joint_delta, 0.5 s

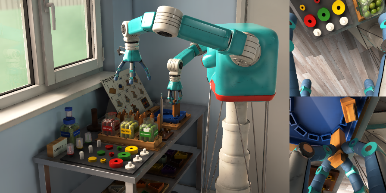R joints 24 73 -52 132 60 -80 -67, 279 -334 129, 0 -1 -100, -63 78 0, 10, tips 0 -12 121, 16 0 122, 0 12 120, -15 0 122. L joints 106 41 -92 88 -68 79 -26, 479 104 369, 0 0 -100, 0 -100 0, 126, tips 0 73 123, 73 0 123, 0 -73 123, -73 0 123. Torso joints 492. Base. Camera 346 1711 732, 5 -96 -27, -100 -5 -1

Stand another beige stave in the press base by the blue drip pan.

R489482485478474512499490t500517489i470499479m500477484r530499478 B500500500
